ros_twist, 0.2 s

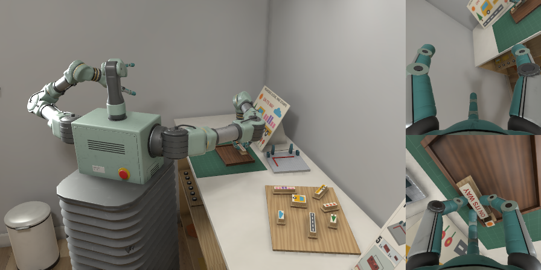R 594 -333 33, -1 -4 -100, 43 90 -4, 24, tips 0 -20 146, 19 11 146, -17 8 145. L 438 191 365, 77 -52 -37, -64 -64 -43, 142, tips 0 82 147, 71 -41 147, -71 -41 147. Base. Camera -1076 -716 846, 86 31 -40, 33 -94 -1

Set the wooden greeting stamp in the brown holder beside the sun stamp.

right_twist: {linear: {x: 0.005, y: 0.000, z: -0.002}, angular: {x: 0.00, y: 0.00, z: 0.00}}
right_gripper: {position: 0.009}
right_thumb: {thumb_x: 0.000, thumb_y: 0.000, thumb_z: 0.000}
right_index: {index_x: 0.000, index_y: 0.000, index_z: 0.000}
right_middle: {middle_x: 0.000, middle_y: 0.000, middle_z: 0.000}
left_twist: {linear: {x: 0.000, y: 0.000, z: 0.000}, angular: {x: 0.00, y: 0.00, z: 0.00}}
left_gripper: {position: 0.142}
left_thumb: {thumb_x: 0.000, thumb_y: 0.000, thumb_z: 0.000}
left_index: {index_x: 0.000, index_y: 0.000, index_z: 0.000}
left_middle: {middle_x: 0.000, middle_y: 0.000, middle_z: 0.000}
cmd_vel: {linear: {x: 0.000, y: 0.000}, angular: {z: 0.00}}
